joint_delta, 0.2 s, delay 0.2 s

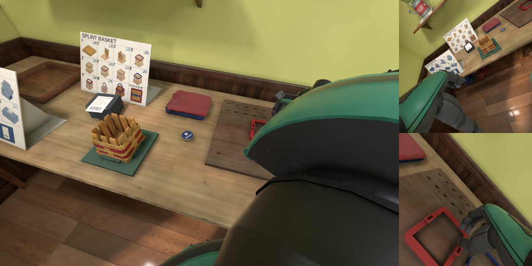R joints 56 124 -96 107 60 -19 58, 219 -666 109, 0 0 -100, 71 -70 0, 13, tips 15 33 124, 24 61 126, 6 61 125, -10 40 66, -21 39 60. L joints -14 94 58 87 119 -103 -37, 361 457 488, 0 1 -100, -66 75 1, 96, tips 15 12 123, 21 -106 124, 4 -106 125, -13 -107 122, -28 -104 102. Torso joints 311. Base. Head -44 45. Camera 85 -56 567, 47 -49 -73, -69 -72 4

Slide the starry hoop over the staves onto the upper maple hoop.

R435470461346694588400499t500500500i500500500m500500500r500500499l501500499 L500499500501499500500500 B500500500
